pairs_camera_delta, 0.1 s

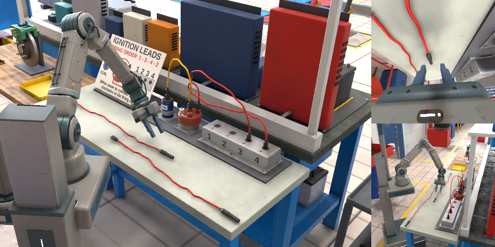R -118 37 1758, 46 89 1, 71 -38 59, 36. Base. Camera 983, 1 -87 -49

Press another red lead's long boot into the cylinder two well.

position x=-5 y=+23 z=+1 rotation rx=-5.1 ry=-0.6 rz=-3.0 | base forward=+0 left=+0 turn_left=+0.0
